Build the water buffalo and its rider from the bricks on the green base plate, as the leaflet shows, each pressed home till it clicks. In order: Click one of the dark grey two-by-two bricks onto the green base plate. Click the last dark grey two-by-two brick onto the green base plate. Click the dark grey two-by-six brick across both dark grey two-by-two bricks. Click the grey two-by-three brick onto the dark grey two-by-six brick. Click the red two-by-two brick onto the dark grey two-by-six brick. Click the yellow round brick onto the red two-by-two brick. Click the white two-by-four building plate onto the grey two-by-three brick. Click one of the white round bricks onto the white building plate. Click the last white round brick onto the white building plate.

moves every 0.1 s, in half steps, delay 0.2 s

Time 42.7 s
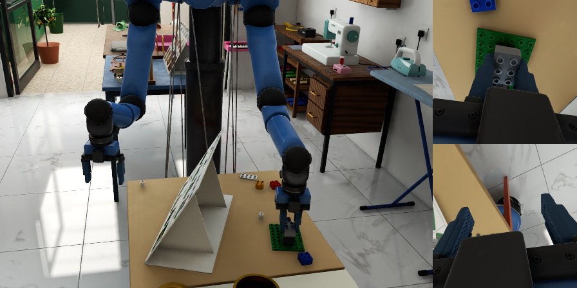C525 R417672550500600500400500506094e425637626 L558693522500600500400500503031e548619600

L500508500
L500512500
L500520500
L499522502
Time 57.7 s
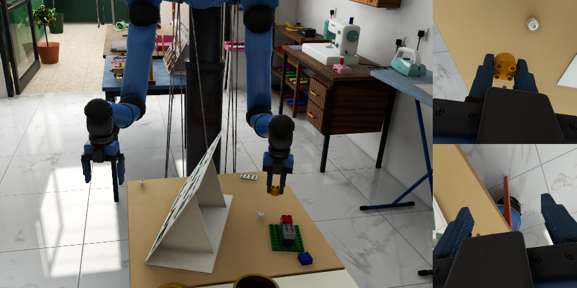C525 R417672550500600500400500506094e426637626 L553685563500600501401499512030e543648639

L517492411498492499500
L512510438498494499500
L508526462
L504528482
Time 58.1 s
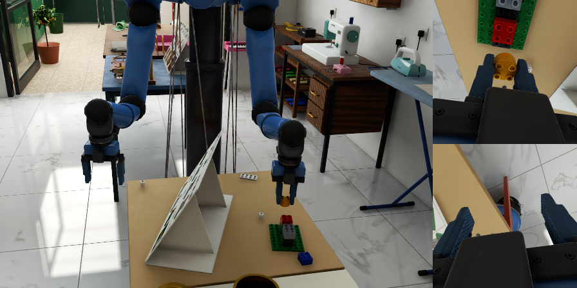C525 R417672550500600500400500506094e425638626 L557682541500600501400500503030e546637618

L500520496
L499510502
L499504502
hold
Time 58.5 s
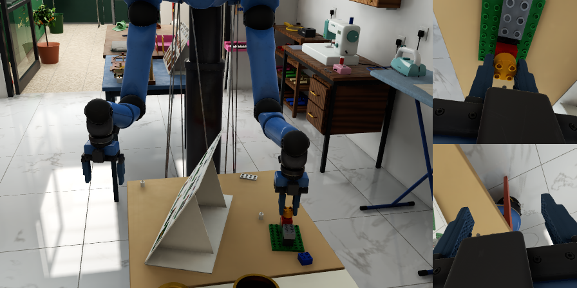C525 R417672550500600500400500506094e425637626 L558687535500600500400500502030e547634614

hold
L500500500500498500500
L500502500
L500504500
